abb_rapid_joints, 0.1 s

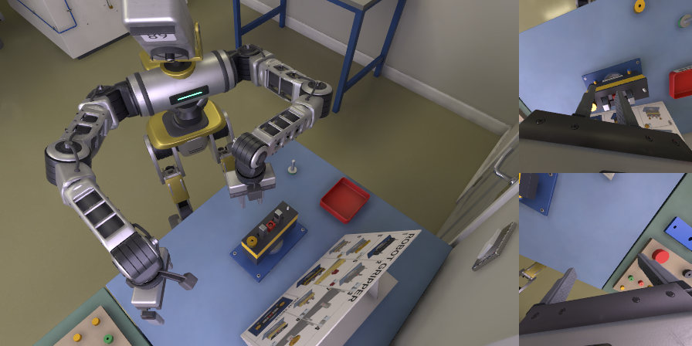R joints 112 23 -115 47 -64 92 -44, 590 -244 193, 0 0 -100, 90 -44 0, 110. L joints 101 15 -82 80 -81 103 -124, 466 30 197, -1 0 -100, 18 98 0, 35. Torso joints 370. Base. Camera 887 -154 965, -52 26 -81, 44 90 0
T_ROB_R: MoveAbsJ [112.0,23.4,-115.4,46.9,-64.3,92.2,-44.1], vmax, fine, tool0;
T_ROB_R: g_MoveTo 110.0;
T_ROB_L: MoveAbsJ [100.6,14.8,-81.7,79.7,-81.3,102.6,-123.6], vmax, fine, tool0;
T_ROB_L: g_MoveTo 34.8;
Set_torso [370.3];
Set_base [0.0,0.0,0.0];

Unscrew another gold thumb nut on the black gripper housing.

T_ROB_L: MoveAbsJ [100.3,5.6,-82.9,61.1,-84.9,102.1,-148.5], vmax, fine, tool0;
Set_base [-0.2,0.0,0.0];
